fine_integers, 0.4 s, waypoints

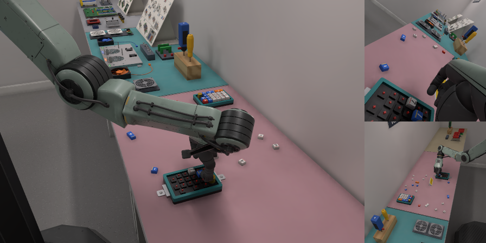R 606 18 43, -4 9 -99, -39 92 10, 34, tips 21 20 134, 21 93 135, 8 52 89, -13 48 79. Base. Camera 647 -620 603, -12 83 -54, 99 14 0
60645,1794,4257,6224,-30552,-1557,3382,2098,1977,13395,2077,9295,13485,811,5242,8928,-1333,4803,7941,0,0,0

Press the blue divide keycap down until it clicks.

59764,3302,3780,6218,-30550,-1549,3369,2154,1970,13385,2068,9310,13489,813,5202,8889,-1336,4803,7952,9,0,-6
